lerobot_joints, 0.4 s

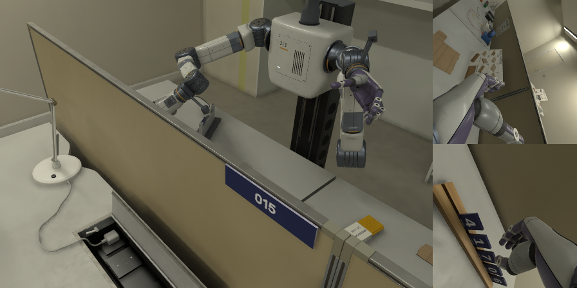R joints 69 30 -71 96 23 -101 37, 631 -207 878, 1 -58 -82, 100 4 -1, 20, tips 15 29 125, 21 64 125, 4 64 125, -12 65 122, -28 67 109. L joints 40 29 17 137 -6 -104 112, 487 464 1197, 100 6 2, 5 -96 26, 96, tips 15 12 123, 21 -106 124, 4 -106 125, -13 -107 122, -28 -104 102. Torso joints 603. Base. Camera 1296 855 1626, -55 -61 -57, -75 66 1
{"right_j1.pos": 69.0, "right_j2.pos": 30.3, "right_j3.pos": -71.1, "right_j4.pos": 95.9, "right_j5.pos": 23.1, "right_j6.pos": -101.2, "right_j7.pos": 37.4, "right_grip.pos": 21, "right_thumb_x.pos": 15.0, "right_thumb_y.pos": 28.9, "right_thumb_z.pos": 124.9, "right_index_x.pos": 21.4, "right_index_y.pos": 64.0, "right_index_z.pos": 125.4, "right_middle_x.pos": 3.6, "right_middle_y.pos": 64.5, "right_middle_z.pos": 125.4, "right_ring_x.pos": -12.4, "right_ring_y.pos": 64.7, "right_ring_z.pos": 121.7, "right_little_x.pos": -27.5, "right_little_y.pos": 67.4, "right_little_z.pos": 109.1, "left_j1.pos": 40.2, "left_j2.pos": 29.2, "left_j3.pos": 16.8, "left_j4.pos": 137.0, "left_j5.pos": -6.0, "left_j6.pos": -103.8, "left_j7.pos": 112.3, "left_grip.pos": 100, "left_thumb_x.pos": 15.0, "left_thumb_y.pos": 12.0, "left_thumb_z.pos": 123.1, "left_index_x.pos": 21.1, "left_index_y.pos": -105.6, "left_index_z.pos": 124.2, "left_middle_x.pos": 4.0, "left_middle_y.pos": -106.2, "left_middle_z.pos": 125.3, "left_ring_x.pos": -12.6, "left_ring_y.pos": -106.9, "left_ring_z.pos": 121.5, "left_little_x.pos": -28.2, "left_little_y.pos": -104.4, "left_little_z.pos": 102.2, "t1.pos": 603.2, "forward.pos": 0.0, "left.pos": 0.0, "turn_left.pos": 0.0}

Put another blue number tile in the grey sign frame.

{"right_j1.pos": 68.7, "right_j2.pos": 24.2, "right_j3.pos": -70.9, "right_j4.pos": 84.4, "right_j5.pos": 19.9, "right_j6.pos": -104.3, "right_j7.pos": 43.5, "right_grip.pos": 21, "right_thumb_x.pos": 15.3, "right_thumb_y.pos": 29.5, "right_thumb_z.pos": 124.4, "right_index_x.pos": 21.3, "right_index_y.pos": 63.5, "right_index_z.pos": 125.1, "right_middle_x.pos": 3.6, "right_middle_y.pos": 64.2, "right_middle_z.pos": 124.9, "right_ring_x.pos": -12.5, "right_ring_y.pos": 64.6, "right_ring_z.pos": 121.8, "right_little_x.pos": -27.5, "right_little_y.pos": 67.5, "right_little_z.pos": 109.1, "left_j1.pos": 40.2, "left_j2.pos": 29.2, "left_j3.pos": 16.8, "left_j4.pos": 137.0, "left_j5.pos": -6.0, "left_j6.pos": -103.9, "left_j7.pos": 112.3, "left_grip.pos": 100, "left_thumb_x.pos": 15.0, "left_thumb_y.pos": 12.0, "left_thumb_z.pos": 123.1, "left_index_x.pos": 21.1, "left_index_y.pos": -105.6, "left_index_z.pos": 124.2, "left_middle_x.pos": 4.0, "left_middle_y.pos": -106.2, "left_middle_z.pos": 125.3, "left_ring_x.pos": -12.6, "left_ring_y.pos": -106.9, "left_ring_z.pos": 121.5, "left_little_x.pos": -28.2, "left_little_y.pos": -104.4, "left_little_z.pos": 102.2, "t1.pos": 603.2, "forward.pos": 0.0, "left.pos": -0.2, "turn_left.pos": 0.0}
